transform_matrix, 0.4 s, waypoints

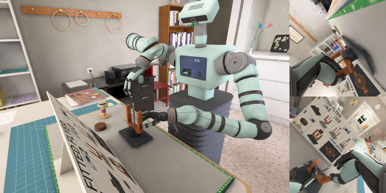R 547 57 211, 0 0 -100, 100 0 0, 21, tips 12 22 104, 18 56 105, 3 56 105. L 557 107 95, 99 -3 -17, 1 99 -13, 10, tips 15 -28 104, 18 -50 105, 3 -52 105. Base. Camera 851 541 426, -55 -75 -37, -80 60 -3
right matrix: 0.002 1.000 -0.002 0.547 1.000 -0.002 -0.003 0.057 -0.003 -0.002 -1.000 0.211; gripper: 0.021; thumb: 0.012 0.022 0.104; index: 0.018 0.056 0.105; middle: 0.003 0.056 0.105
left matrix: -0.168 0.010 0.986 0.557 -0.126 0.992 -0.032 0.107 -0.978 -0.130 -0.165 0.095; gripper: 0.010; thumb: 0.015 -0.028 0.104; index: 0.018 -0.050 0.105; middle: 0.003 -0.052 0.105
base: 0.000 0.000 0.000

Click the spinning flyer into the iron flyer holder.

right matrix: 0.000 1.000 -0.001 0.551 1.000 0.000 0.001 0.038 0.001 -0.001 -1.000 0.208; gripper: 0.045; thumb: 0.012 0.008 0.104; index: 0.017 0.071 0.105; middle: 0.003 0.071 0.105
left matrix: -0.167 0.019 0.986 0.557 -0.119 0.992 -0.039 0.107 -0.979 -0.124 -0.163 0.094; gripper: 0.009; thumb: 0.015 -0.027 0.104; index: 0.018 -0.051 0.105; middle: 0.003 -0.053 0.105
base: 0.001 0.001 -0.001
